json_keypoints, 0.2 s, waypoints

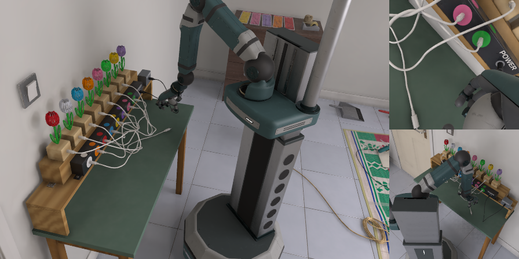R 236 -387 124, -20 -1 -98, 62 -77 -12, 19, tips 17 23 106, 17 71 107, 6 44 74. Base. Camera 877 855 1040, -44 -68 -59, -86 50 7
{"arm": {"points": [261.0, -385.8, 241.5, 224.2, -372.2, 126.5, 248.8, -402.6, 121.7], "thumb": [17.4, 22.9, 106.4], "index": [16.8, 71.1, 107.4], "middle": [6.5, 43.7, 73.8]}, "base": [0.0, 0.0, 0.000]}

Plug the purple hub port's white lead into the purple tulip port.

{"arm": {"points": [233.6, -389.6, 197.8, 223.8, -368.4, 78.4, 238.7, -404.5, 77.2], "thumb": [17.2, 22.5, 106.8], "index": [16.5, 71.0, 107.4], "middle": [5.7, 43.3, 73.3]}, "base": [-0.2, 0.0, 0.000]}
